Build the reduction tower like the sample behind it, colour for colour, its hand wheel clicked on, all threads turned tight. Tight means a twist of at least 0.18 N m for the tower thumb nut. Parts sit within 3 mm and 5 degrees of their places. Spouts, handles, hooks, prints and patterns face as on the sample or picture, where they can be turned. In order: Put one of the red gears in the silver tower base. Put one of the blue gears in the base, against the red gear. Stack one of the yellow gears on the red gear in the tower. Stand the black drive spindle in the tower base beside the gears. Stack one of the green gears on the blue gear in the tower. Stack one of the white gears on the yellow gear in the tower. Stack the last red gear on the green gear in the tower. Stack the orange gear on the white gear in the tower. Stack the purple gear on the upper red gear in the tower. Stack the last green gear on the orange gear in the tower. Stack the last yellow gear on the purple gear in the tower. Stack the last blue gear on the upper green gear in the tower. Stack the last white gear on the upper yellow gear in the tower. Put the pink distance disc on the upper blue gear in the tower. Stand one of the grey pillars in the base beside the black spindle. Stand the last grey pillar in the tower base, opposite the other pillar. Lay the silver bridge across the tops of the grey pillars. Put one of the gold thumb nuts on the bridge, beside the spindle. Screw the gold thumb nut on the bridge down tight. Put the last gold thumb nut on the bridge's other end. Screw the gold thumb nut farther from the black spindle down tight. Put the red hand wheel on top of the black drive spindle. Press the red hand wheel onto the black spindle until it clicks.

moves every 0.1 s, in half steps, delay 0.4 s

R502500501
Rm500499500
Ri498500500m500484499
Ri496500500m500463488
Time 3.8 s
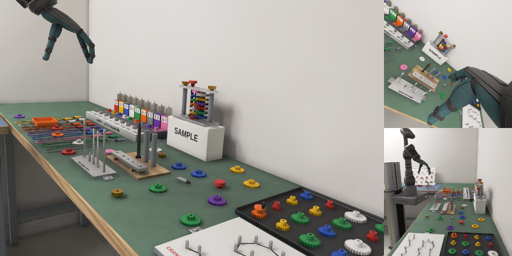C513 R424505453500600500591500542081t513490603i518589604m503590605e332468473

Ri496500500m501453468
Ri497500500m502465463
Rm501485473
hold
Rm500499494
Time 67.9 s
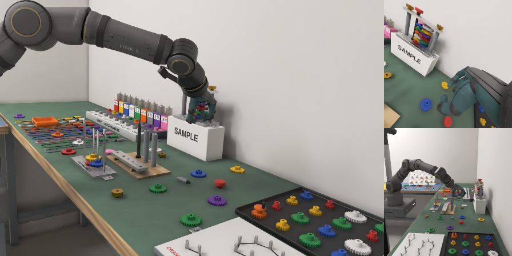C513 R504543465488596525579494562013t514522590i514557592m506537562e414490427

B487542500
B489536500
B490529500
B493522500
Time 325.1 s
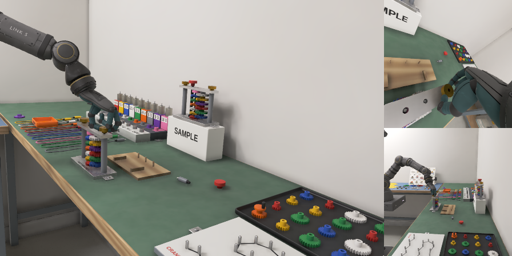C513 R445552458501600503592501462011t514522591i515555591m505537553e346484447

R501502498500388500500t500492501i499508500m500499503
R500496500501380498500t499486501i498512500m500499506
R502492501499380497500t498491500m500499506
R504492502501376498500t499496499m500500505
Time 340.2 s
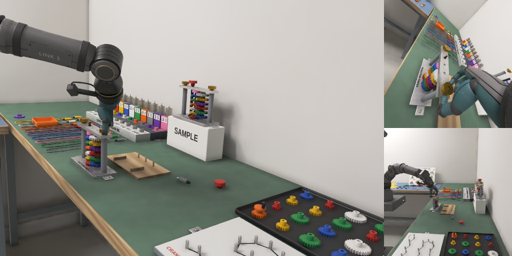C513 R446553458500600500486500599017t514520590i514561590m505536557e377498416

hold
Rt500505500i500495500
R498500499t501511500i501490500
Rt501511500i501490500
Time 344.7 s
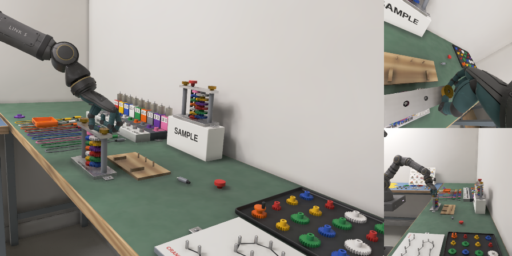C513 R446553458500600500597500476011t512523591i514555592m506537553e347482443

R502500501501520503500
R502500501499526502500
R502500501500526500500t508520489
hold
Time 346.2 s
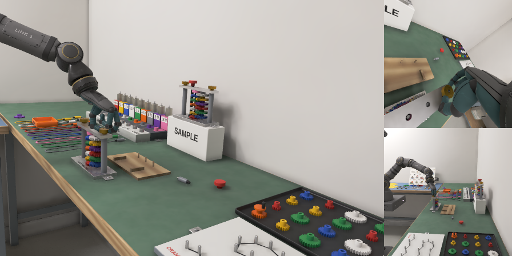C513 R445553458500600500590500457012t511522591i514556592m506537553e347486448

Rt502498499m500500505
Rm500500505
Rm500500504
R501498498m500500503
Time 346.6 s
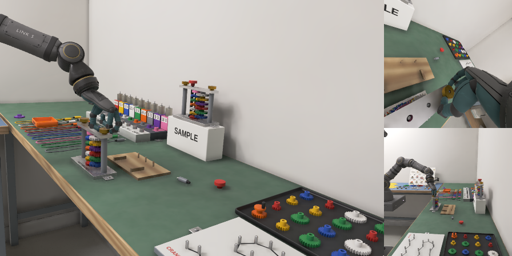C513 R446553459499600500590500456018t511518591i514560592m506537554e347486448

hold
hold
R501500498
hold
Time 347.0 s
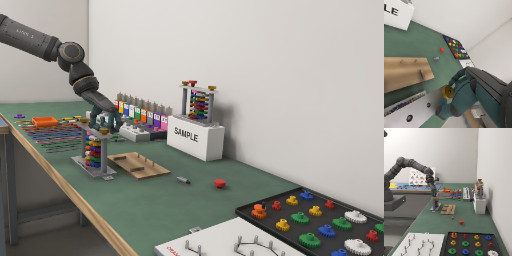C513 R446553458499600500590500456021t513516590i514562591m506537560e348486448

hold
Rt500502500i500499500
Rt501505499i501495499m500500499
R501492498t500502500i500498500m500500501
R501478498t500500501i500501500
R502468510500498500500t500495501i499505501
R501466528500492500500t500496500
R503474556500482500500
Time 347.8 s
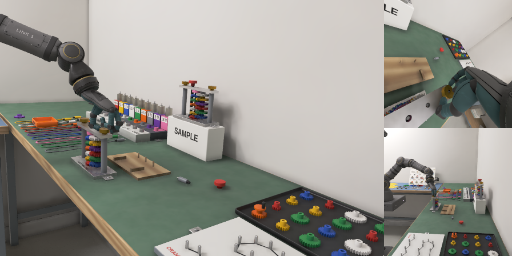C513 R446553458499600500590500456018t513518590i514560591m506537562e348486448

R504486583502474501500
R506494589502472501500
R504498574500476500500
R503498547500484500500
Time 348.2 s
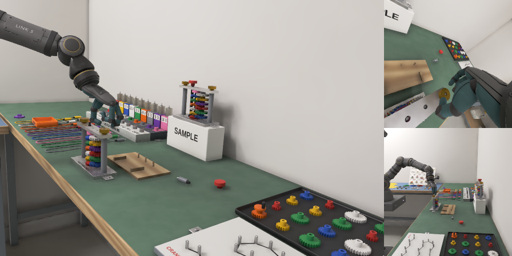C513 R446548460499600500591500457022t513516591i513563592m505537563e347485448

hold
hold
R500500500
hold
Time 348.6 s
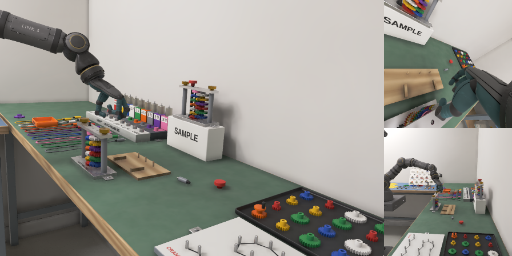C513 R446546474499600500596501472023t514515590i513564592m505537563e349488450

hold
B501498500
B503491500
B507481500
B511470500
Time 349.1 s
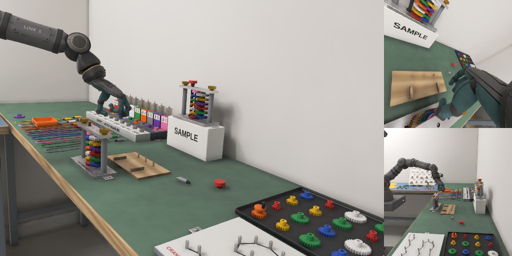C513 R446546477499600500597501475023t514515590i513564592m505537563e349488450

B514461500
B517453500
B519447500
B521442500
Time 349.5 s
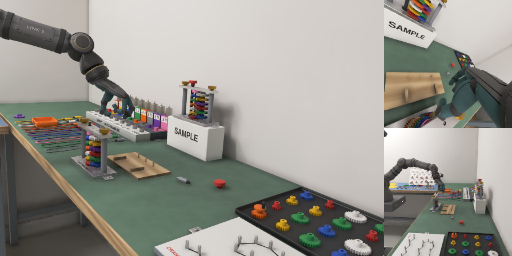C513 R451546474499600500597501475023t514515590i513564592m505537563e353488448

B522439501
B523437501
B523436500
B522438500
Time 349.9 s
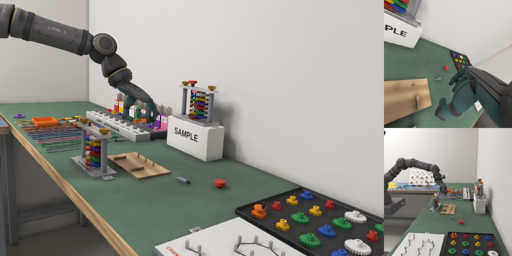C513 R470546462499600500597501475023t514515590i513564592m505537563e370488437

B521442500
B519447500
B517454500
B514462500
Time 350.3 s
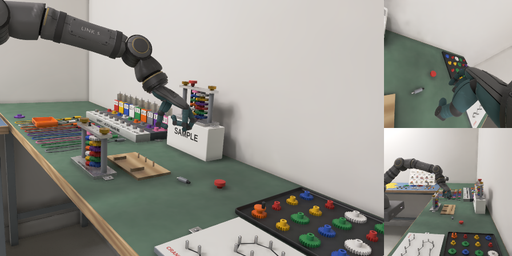C513 R495546447499600500597501476023t514515590i513564592m505537563e394488421

B511470500
B507480500
B504490500
hold
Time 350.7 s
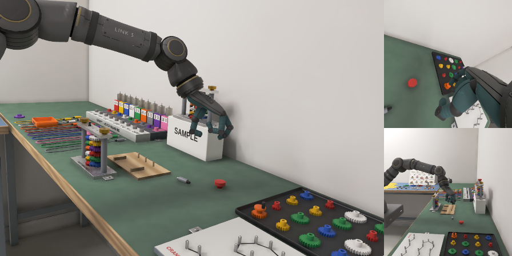C513 R515546434499600500597501476023t514515590i513564592m505537563e415488408

hold
hold
hold
R502512505500498500500
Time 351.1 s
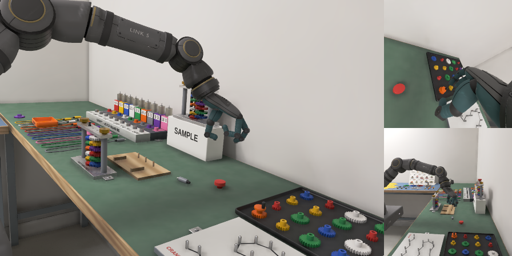C513 R521546430499600500597501476023t514515590i513564592m505537563e424488403

R502528517500494500500
R504558536500488500500
R506582553500482500500
R507600565500478500500
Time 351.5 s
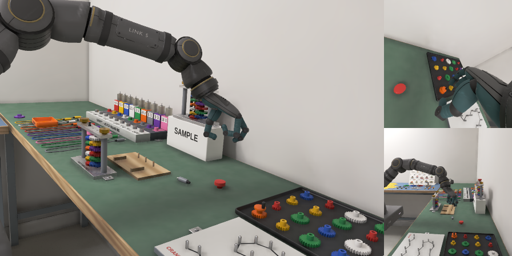C513 R521546430499600500597501476023t514515590i513564592m505537563e424488403

R508602567501476498500
R506584553503480499500
R506560537503486499500
R502534522
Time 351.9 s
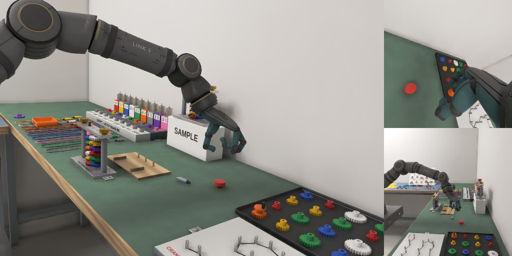C513 R521557437499600499599501483023t514515590i513564592m505537563e426492405

R501518512500496500500
R502508505
R502504501500498500500
hold
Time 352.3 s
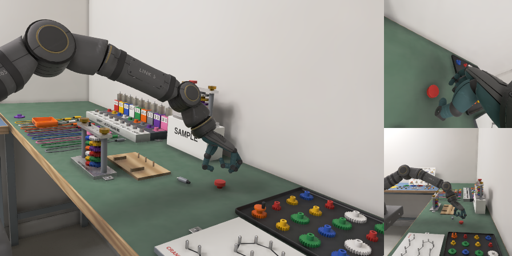C513 R523571446500600500600500495023t514515590i513564592m505537563e430501410

hold
hold
hold
hold
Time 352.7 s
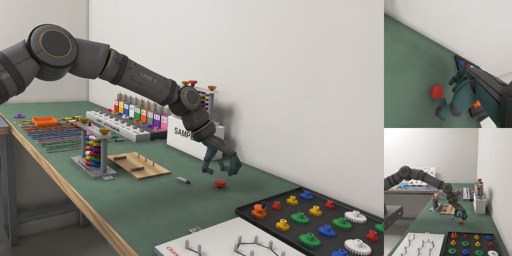C513 R523573448499600500600501496023t514515590i513564592m505537563e431502410

R501504503501508498500
R503512504501516498500
R505522507500524500500
R505530507500526500500
R503530506500520500500
R501528503t500502500i500497500
R502518501t501508500i501495500
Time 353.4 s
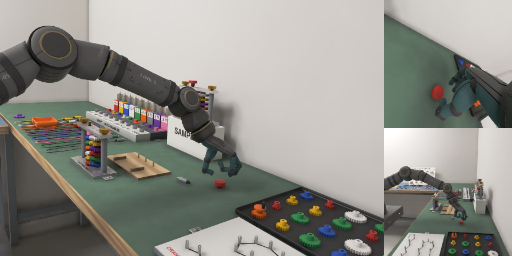C513 R523574448500600500600500492023t514515590i513564592m505537563e431504411

Rt501510500i501495500
R501502498t501505500i501495500
Rt499497499i500498499
Rt500501498i501493497m500500498
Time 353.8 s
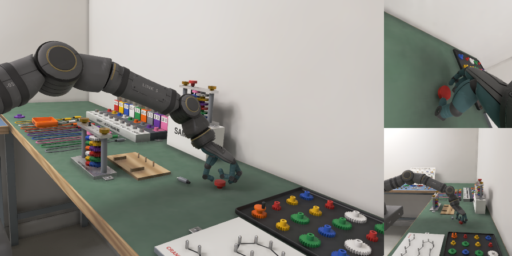C513 R524579449500600500598500480022t514515590i513563592m505537563e432510414

Rt500508497i501490495m500500497
Rt501511497i502490496
Rt501512496i502489496m500500497
Rt501513496i502488496
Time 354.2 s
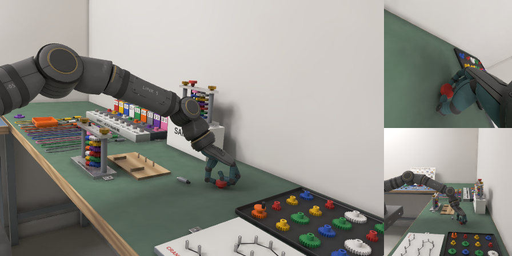C513 R524581449500600500598500479015t514520591i514559592m505537563e432511414

Rm500500497
hold
hold
R501492498m500500498
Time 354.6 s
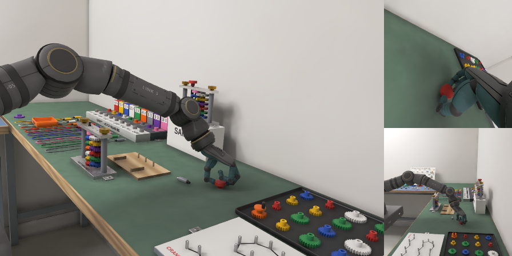C513 R524581449500600500598500480015t514520590i515557591m506537559e432511414

R501480498
R498458499
R492440503m500500498
R474436507500494500500
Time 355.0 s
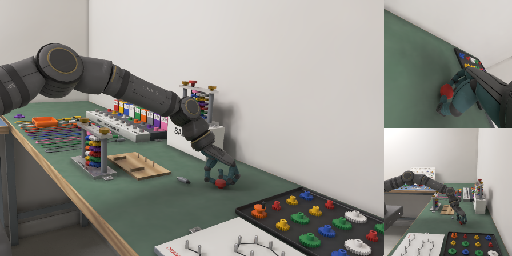C513 R524580449500600500598500480015t514520591i514557592m506537557e432511414

R452442513500486500500
R423452523500476500500
R397458532500468500500
R376458539500460500500
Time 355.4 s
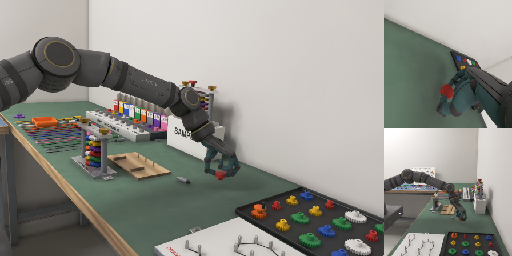C513 R523573450500600500598500480015t514520591i514557592m506537554e431508414

R363458541500456500500
R359458541499456502500
R356458542499456502500
R358456543499454502500
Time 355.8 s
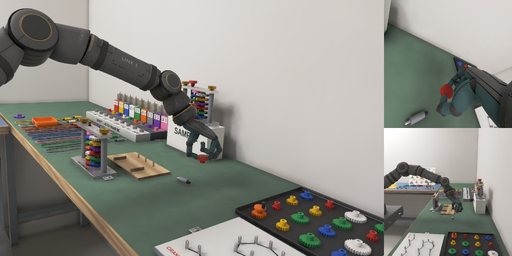C513 R508564454501600500600499495015t514520591i514557592m506537554e421496412

R358456543499454502500
R358456543499454502500
R358456543499456502500
R361458542500456500500
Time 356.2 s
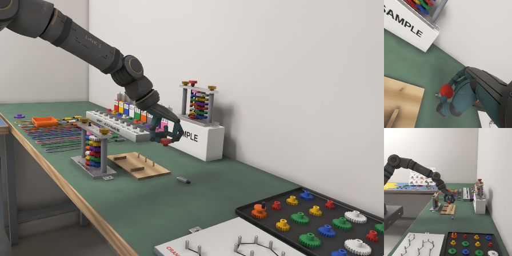C513 R482557462501600500597499523015t514520591i514557592m506537554e406483404

R366460541500458500500
R381466537500462500500
R400472531499468502500
R427490523499476502500
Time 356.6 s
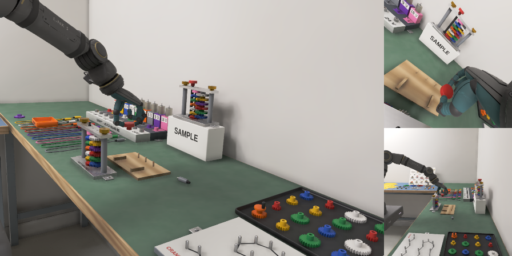C513 R456549470501600500587499550015t514520591i514557592m506537554e397475393

R450506514499480502500
R473516508
R489516503502492501500
R498510499502496501500
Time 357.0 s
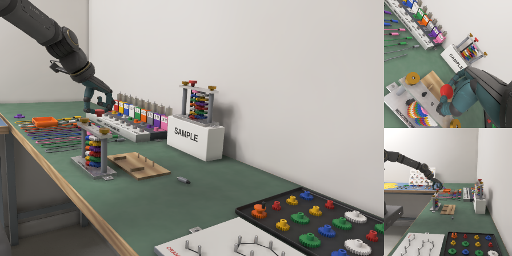C513 R435543477501600500573499568015t514520591i514557592m506537554e395472386

R501504498
hold
R503500499
hold
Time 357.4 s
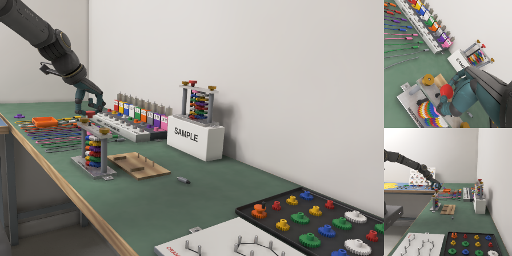C513 R430546478501600500568499574015t514520591i514557592m506537554e394472386

R503500499
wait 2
R503500499
R503504499499500502500
R503506499498500504500
R502508501
R502508501
R503510499499498502500
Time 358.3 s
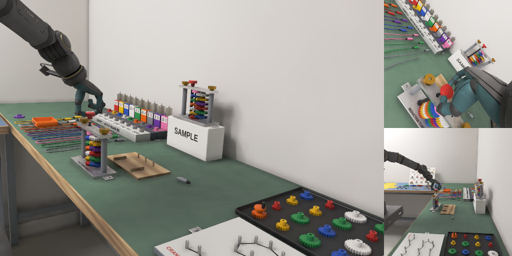C513 R430546478500600501567499574015t514520591i514557592m506537554e394472386

R501510498
R501510498
R501510498
R503510499
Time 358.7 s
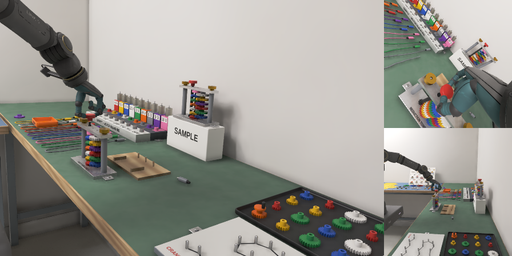C513 R430548478499600500567501574015t514520591i514557592m506537554e394472387

R503508499
hold
R503504499
R503500499
